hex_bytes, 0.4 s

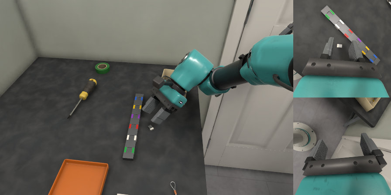R 421 321 558, -59 81 -3, -51 -33 79, 94. L 17 482 466, -64 67 -37, -51 -1 86, 44. Camera 1342, 0 66 75, 100 0 0

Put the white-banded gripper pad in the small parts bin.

8008008008008008000007E97E883F81680C7E9894
